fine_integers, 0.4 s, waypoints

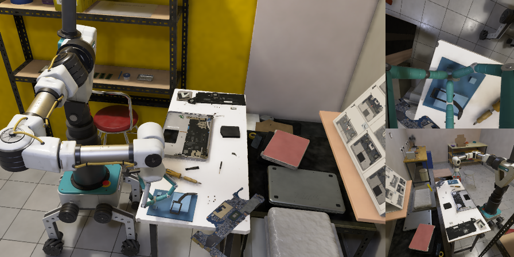R 380 -505 762, 0 -1 -100, 29 96 -1, 11, tips 0 -11 166, 10 6 167, -11 6 167. Camera 465 -1292 1668, 4 81 -59, 100 -2 4
37966,-50509,76193,4615,31024,-97,1089,0,-1082,16649,1040,585,16717,-1104,645,16674

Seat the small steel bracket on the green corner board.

39436,-42647,77493,-2251,31281,-87,807,0,-990,16612,873,510,16632,-938,565,16608
